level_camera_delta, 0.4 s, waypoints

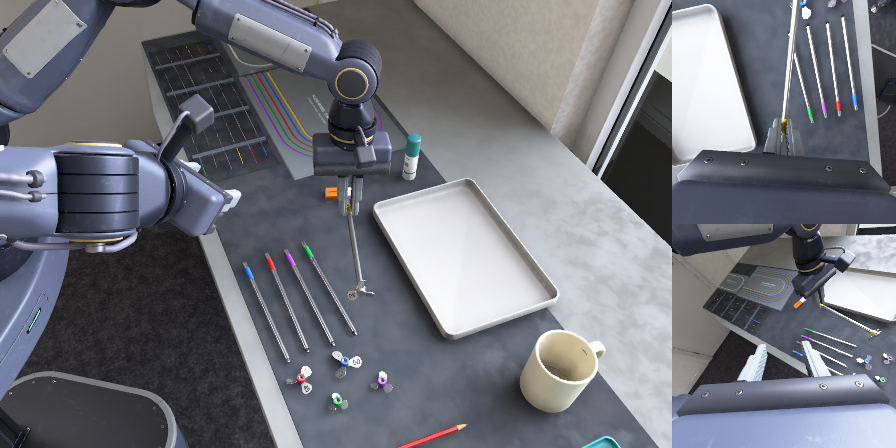R -142 485 486, 22 67 71, 83 26 -49, 50. L 29 664 621, -1 98 -17, -100 -2 -7, 7. Camera 777, 1 75 66, 100 -1 0

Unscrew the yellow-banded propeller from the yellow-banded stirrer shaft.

R504495518520519518500 L446441563482525501493
